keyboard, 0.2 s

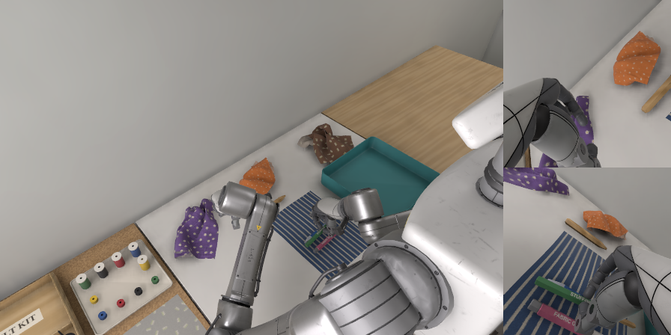R 173 948 684, 0 100 0, -62 0 78, 0, tips 18 40 123, 19 62 123, 7 48 69, -11 46 62. L -105 880 686, 0 100 0, 44 0 -90, 17, tips 16 -28 123, 17 -73 123, 7 -47 80, -11 -43 71. Base. Camera 1783, -4 70 71, 100 5 0

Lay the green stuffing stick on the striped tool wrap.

R> e1
